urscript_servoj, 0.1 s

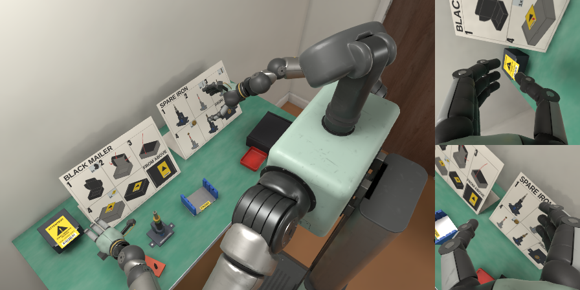R joints 27 64 -41 128 -36 -36 151, 562 -193 336, 71 35 -61, 62 -71 32, 104, tips 0 -62 145, 23 60 146, 0 61 147, -23 60 147. L joints -11 60 -25 104 10 -20 62, 576 407 190, 88 -3 -47, -47 -5 -88, 24, tips 0 22 145, 23 -20 147, 0 -20 147, -23 -20 147. Torso joints 924. Base. Camera -28 523 1232, 38 -50 -78, -79 -61 0
servoj([0.4757, 1.1230, -0.7141, 2.2308, -0.6213, -0.6281, 2.6370]) # right
rq_move(44) # right
set_thumb([0.000, -0.062, 0.145]) # right
set_index([0.023, 0.060, 0.146]) # right
set_middle([0.000, 0.061, 0.147]) # right
set_ring([-0.023, 0.060, 0.147]) # right
servoj([-0.1864, 1.0453, -0.4402, 1.8068, 0.1787, -0.3543, 1.0761]) # left
rq_move(207) # left
set_thumb([0.000, 0.022, 0.145]) # left
set_index([0.023, -0.020, 0.147]) # left
set_middle([0.000, -0.020, 0.147]) # left
set_ring([-0.023, -0.020, 0.147]) # left
set_torso([0.924])
set_base([0.000, 0.000, 0.0000])

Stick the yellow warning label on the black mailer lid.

servoj([0.4756, 1.1225, -0.7142, 2.2299, -0.6208, -0.6273, 2.6361]) # right
rq_move(45) # right
set_index([0.023, 0.060, 0.147]) # right
servoj([-0.0486, 0.9696, -0.4811, 1.5636, 0.0880, -0.1977, 1.0286]) # left
rq_move(206) # left
set_index([0.023, -0.021, 0.147]) # left
set_ring([-0.023, -0.021, 0.146]) # left
set_base([0.000, 0.000, -0.0001])
